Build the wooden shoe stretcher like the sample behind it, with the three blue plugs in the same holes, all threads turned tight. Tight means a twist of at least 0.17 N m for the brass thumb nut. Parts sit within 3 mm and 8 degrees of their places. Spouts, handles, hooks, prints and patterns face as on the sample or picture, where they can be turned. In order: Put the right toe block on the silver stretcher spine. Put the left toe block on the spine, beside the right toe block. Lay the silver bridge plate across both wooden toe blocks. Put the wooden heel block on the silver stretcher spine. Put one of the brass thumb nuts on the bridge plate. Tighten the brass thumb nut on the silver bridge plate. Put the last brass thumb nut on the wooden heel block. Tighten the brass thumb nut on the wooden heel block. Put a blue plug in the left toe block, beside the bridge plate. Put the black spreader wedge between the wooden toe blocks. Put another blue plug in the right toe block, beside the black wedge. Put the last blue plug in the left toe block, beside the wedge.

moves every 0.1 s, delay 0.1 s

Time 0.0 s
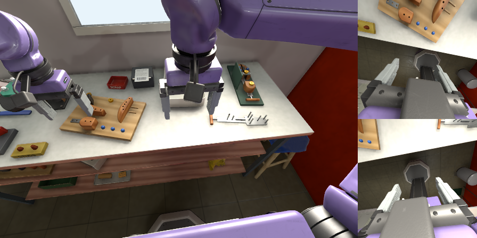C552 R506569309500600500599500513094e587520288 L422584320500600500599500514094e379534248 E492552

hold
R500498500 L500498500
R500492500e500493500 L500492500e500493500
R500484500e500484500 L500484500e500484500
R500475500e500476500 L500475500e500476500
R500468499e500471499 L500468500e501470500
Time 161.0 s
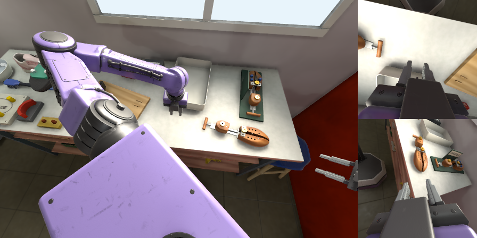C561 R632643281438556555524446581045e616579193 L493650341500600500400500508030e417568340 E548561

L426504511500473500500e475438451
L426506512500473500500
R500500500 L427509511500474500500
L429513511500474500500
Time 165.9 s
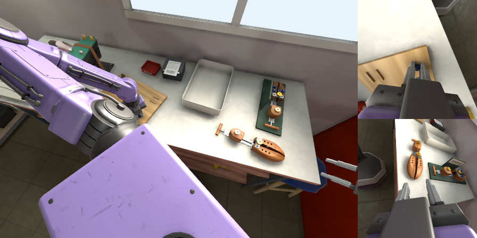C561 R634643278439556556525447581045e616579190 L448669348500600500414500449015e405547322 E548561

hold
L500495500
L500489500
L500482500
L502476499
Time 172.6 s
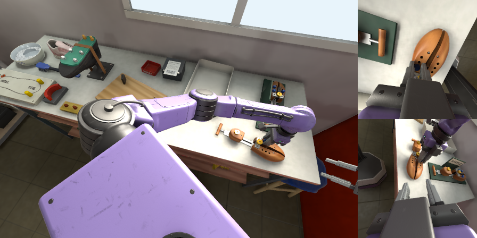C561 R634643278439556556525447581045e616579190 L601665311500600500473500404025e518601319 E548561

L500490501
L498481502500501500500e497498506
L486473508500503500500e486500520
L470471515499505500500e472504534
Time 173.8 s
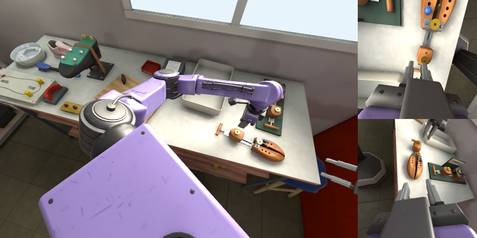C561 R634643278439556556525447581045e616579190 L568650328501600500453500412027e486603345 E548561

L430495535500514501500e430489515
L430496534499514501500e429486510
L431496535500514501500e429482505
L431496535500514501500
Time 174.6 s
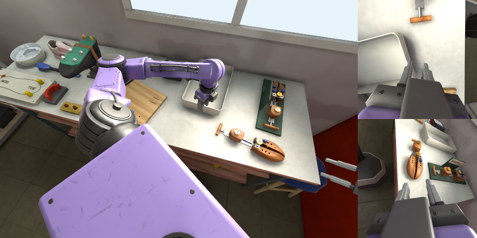C561 R634643278439556556525447581045e616579190 L525648351501600500428500430027e441592350 E548561

L431498534500513501500
L432498534500514501500
L432499535500514500500
L432499535500514500500
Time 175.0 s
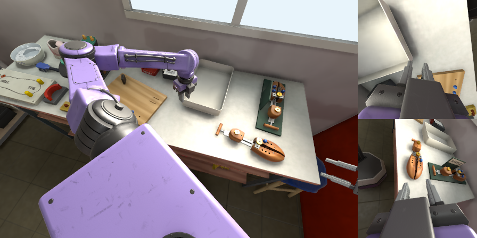C561 R634643278439556556525447581045e616579190 L504647362500600500419500441027e423576345 E548561

L431499535500514500500
L431499535500514500500
L431500535500514500500
L432500535500514500500
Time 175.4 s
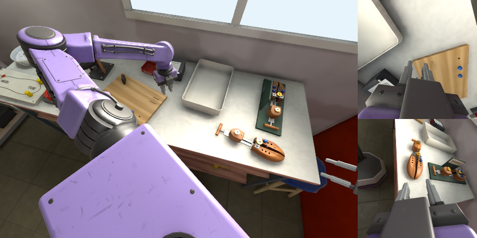C561 R634643278439556556525447581045e616579190 L482647373500600500411500454027e413562336 E548561

L432501535500514500500
L432501535500514501500
L431502535500514501500
L432502534500514500500
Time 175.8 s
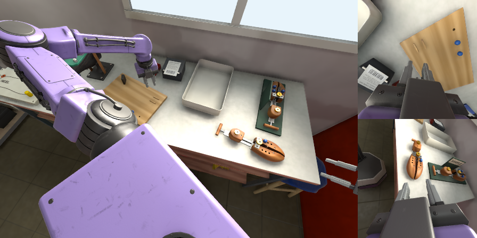C561 R634643278439556556525447581045e616579190 L460647384500600499405500468027e408556330 E548561

L432503534501514500500
L432504534501514500500
L433505534501513500500
L436507532500513500500
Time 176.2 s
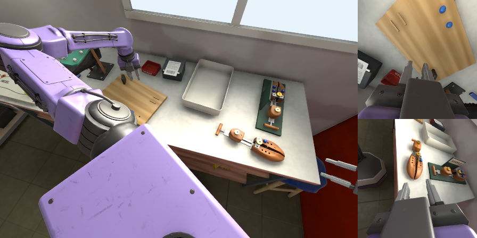C561 R634643278439556556525447581045e616579190 L439648395500600500402500483027e406557327 E548561

L447508527500512501500
L460509520500510501500
L476507512501507501500
hold
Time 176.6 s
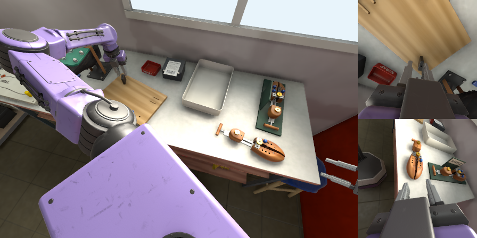C561 R634643278439556556525447581045e616579190 L421651404500600499400500496027e407561329 E548561

hold
hold
hold
hold
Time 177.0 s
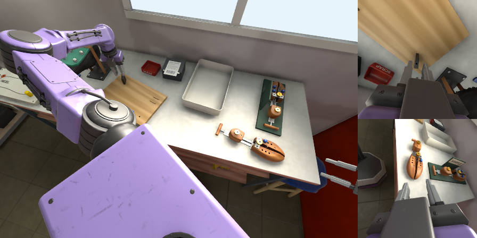C561 R634643278439556556525447581045e616579190 L418652405500600500400500499027e407562330 E548561

L500513500500497500500
L501524500500495500500
L501530500499495500500
L501526501
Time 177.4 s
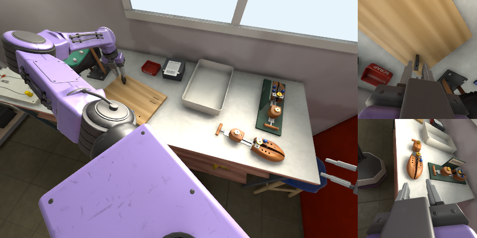C561 R634643278439556556525447581045e616579190 L418656405500600500400500496027e407562331 E548561

L500517501500498500500
L500509500
hold
L500501499
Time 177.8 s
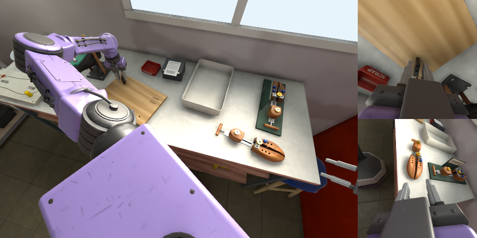C561 R634643278439556556525447581045e616579190 L418661406500600500400500494027e409565333 E548561

hold
L500500500500500500473
hold
hold
hold
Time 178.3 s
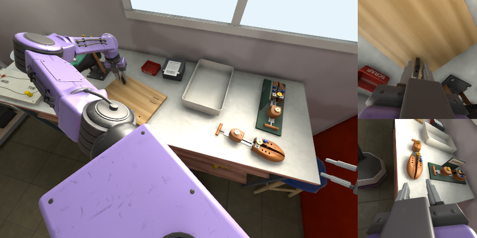C561 R634643278439556556525447581045e616579190 L418662405500600500400500494027e409565333 E548561

hold
L500500500
hold
hold
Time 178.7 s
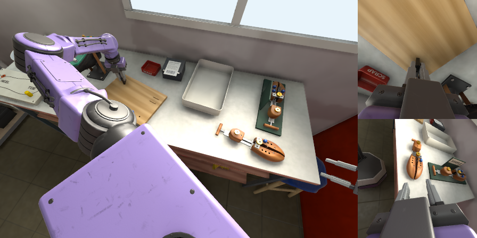C561 R634643278439556556525447581045e616579190 L418662406500600500400500494012e409565333 E548561

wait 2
L505489497500498500500
L512477494500496500500
L526467486500494500500e491480486
L539463478500492500500
L550467471500491500500
